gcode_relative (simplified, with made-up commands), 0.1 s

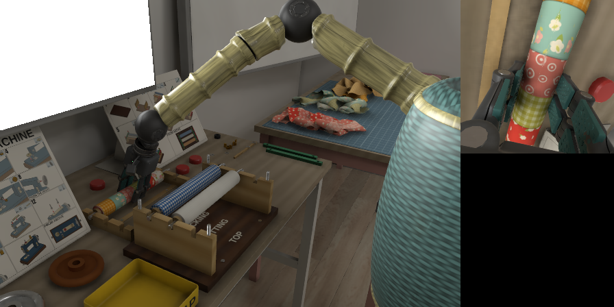R 866 125 774, 34 5 -94, 93 11 34, 41. Base. Camera 19 851 1394, 52 -75 -41, -81 -58 4

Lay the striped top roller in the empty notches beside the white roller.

G91 G1 X-0.2 Y0.1 Z4.4 A0.0 B0.0 C0.0 S29.0
